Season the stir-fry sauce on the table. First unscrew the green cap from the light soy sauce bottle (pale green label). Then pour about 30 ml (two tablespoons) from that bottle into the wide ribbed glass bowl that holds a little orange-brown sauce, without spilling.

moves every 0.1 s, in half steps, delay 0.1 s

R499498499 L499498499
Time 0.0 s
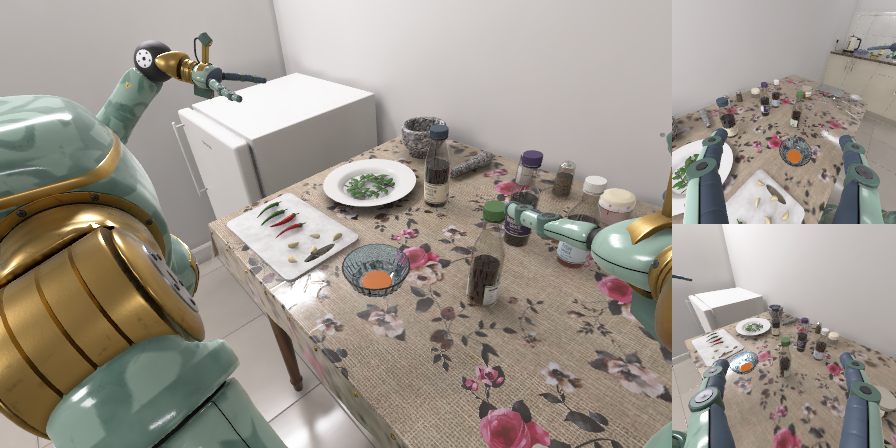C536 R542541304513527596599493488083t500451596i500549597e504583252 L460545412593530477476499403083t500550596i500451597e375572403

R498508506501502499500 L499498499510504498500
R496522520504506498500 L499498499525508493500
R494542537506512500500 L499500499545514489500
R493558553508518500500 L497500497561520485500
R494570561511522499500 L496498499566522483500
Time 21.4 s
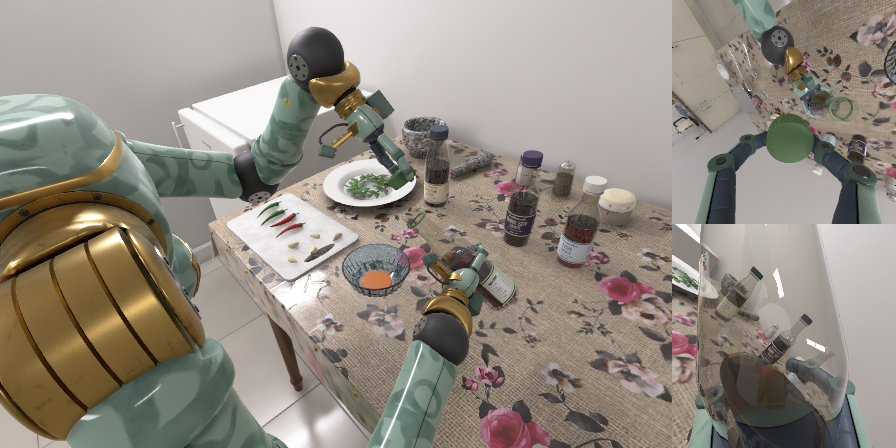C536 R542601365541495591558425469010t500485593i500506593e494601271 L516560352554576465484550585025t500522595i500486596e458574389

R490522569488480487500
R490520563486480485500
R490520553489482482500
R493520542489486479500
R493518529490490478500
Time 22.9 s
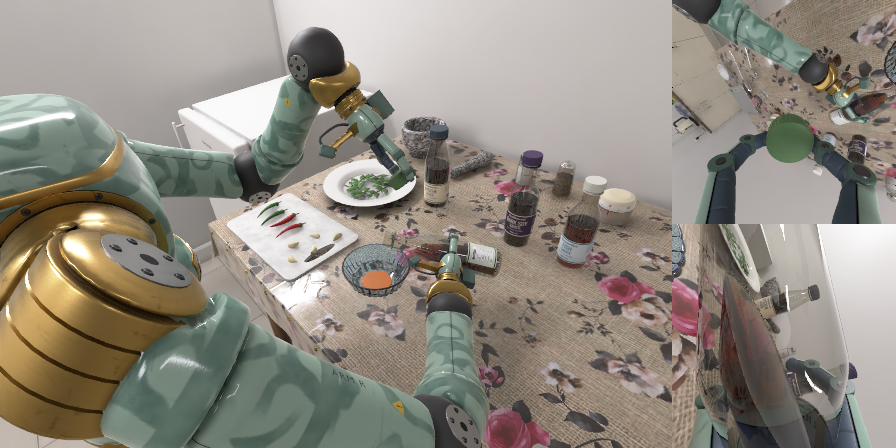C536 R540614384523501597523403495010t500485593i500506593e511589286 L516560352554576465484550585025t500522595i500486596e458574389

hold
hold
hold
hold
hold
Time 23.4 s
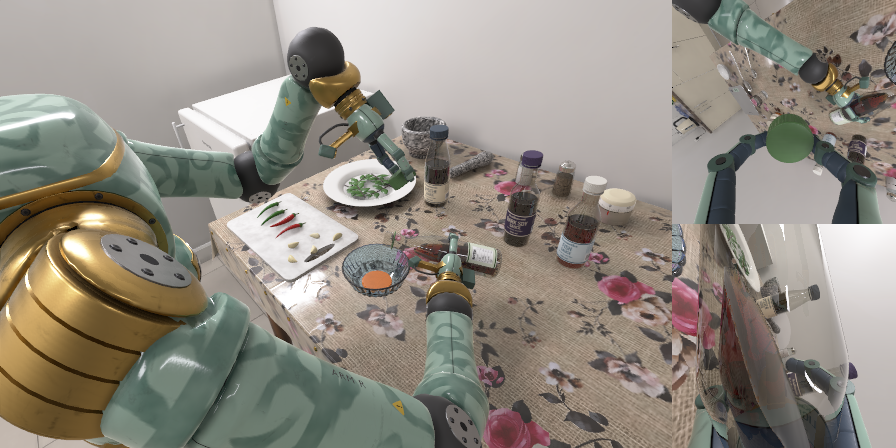C536 R540614384523501597523403495010t500485593i500506593e511589286 L516560352554576465484550585025t500522595i500486596e458574389

hold
hold
R496498499500500494500
R496498499500500492500
R496498499497500492500
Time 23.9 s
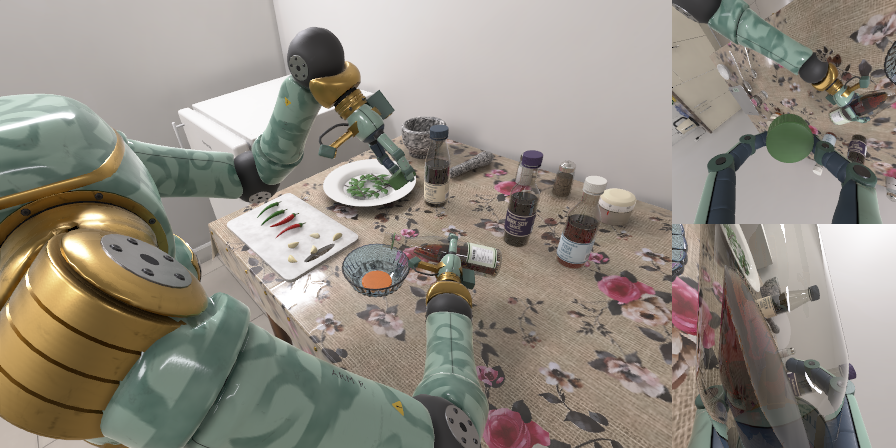C536 R540614384523500597520402495010t500485593i500506593e511590286 L516560352554576465484550585025t500522595i500486596e458574389

R497496500498500493500
R497496500498500493500 Li500537470
R497496500497500495500
R496496499498500496500
R496494499498500496500
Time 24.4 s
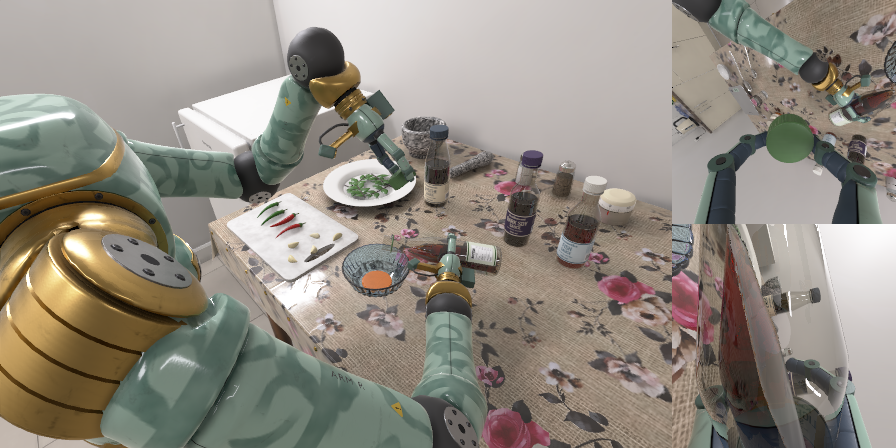C536 R540614384523500597516401497010t500485593i500506593e511590286 L516560352554576465484550585025t500522595i500486596e458574389

hold
hold
hold
hold
R497496500500500497500
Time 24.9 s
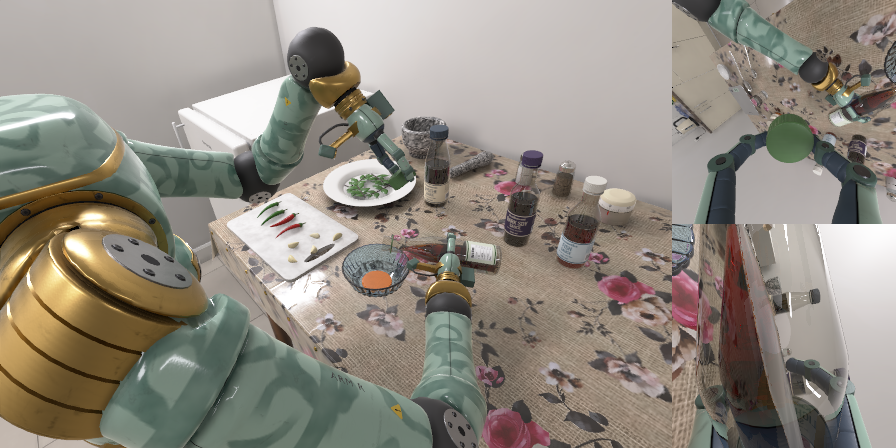C536 R540614384523500597514401497010t500485593i500506593e511590286 L516560352554576465484550585025t500522595i500486596e458574389

R497496500498500496500
R497496500498500496500
hold
hold
R497496500499500499500
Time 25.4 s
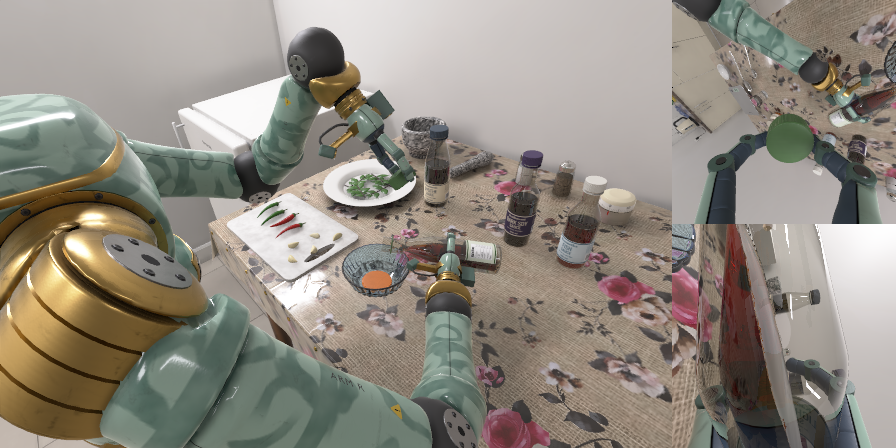C536 R540613384523500597512401497010t500485593i500506593e511590286 L516560352554576465484550585025t500522595i500486596e458574389

R496494499498500496500
hold
R497496500498500496500
R497496500498500496500
R497496500498500496500
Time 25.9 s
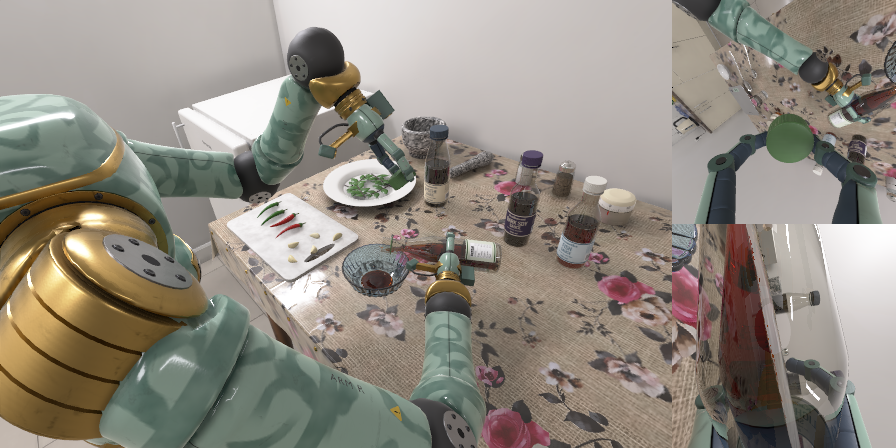C536 R540613384523500597509400498010t500485593i500506593e510590286 L516560352554576465484550585025t500522595i500486596e458574389

hold
hold
R497496500499500499500
hold
R496494499500500497500
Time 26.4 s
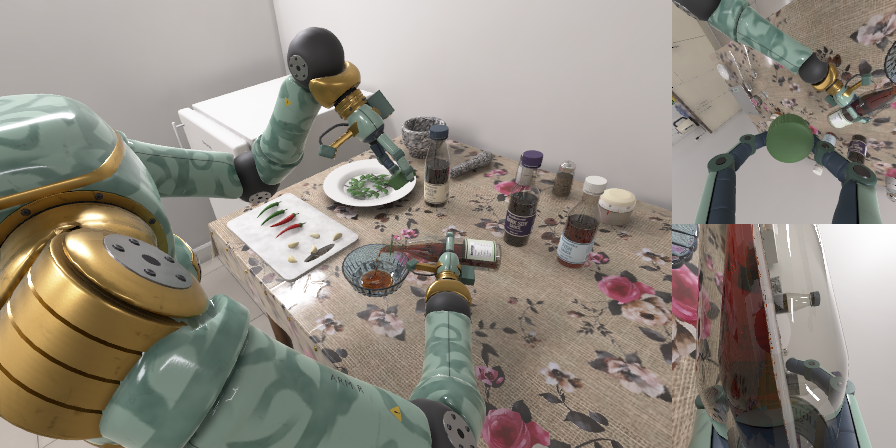C536 R540613384523500597507400499010t500485593i500506593e510590286 L516560352554576465484550585025t500522595i500486596e458574389

hold
R499496499499500499500
hold
R497498500
hold
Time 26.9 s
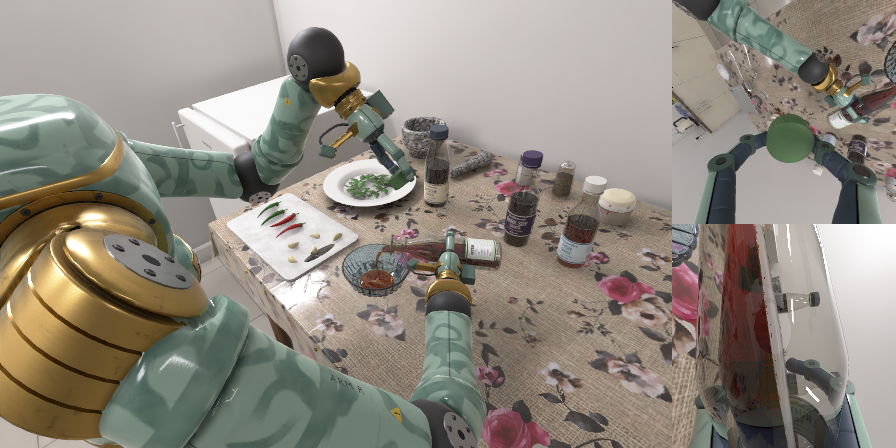C536 R540613384523500597506400499010t500485593i500506593e510590286 L516560352554576465484550585025t500522595i500486596e458574389

hold
hold
hold
hold
hold
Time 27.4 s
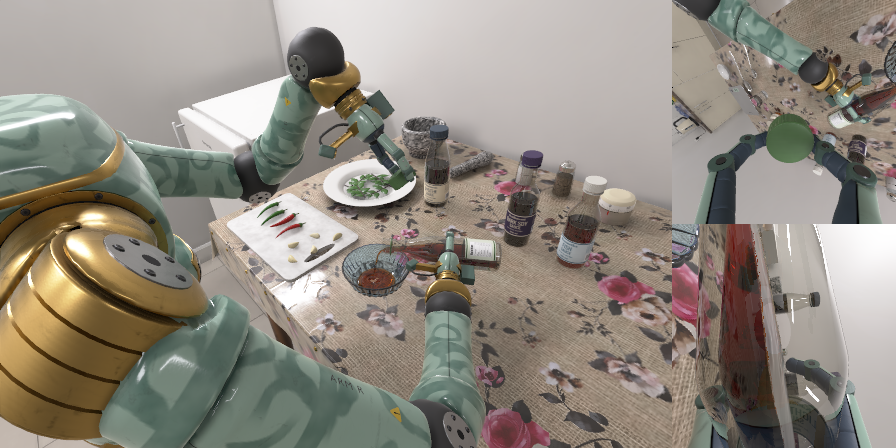C536 R540613384523500597506400499010t500485593i500506593e510590286 L516560352554576465484550585025t500522595i500486596e458574389

hold
hold
R497494500499500499500
hold
hold
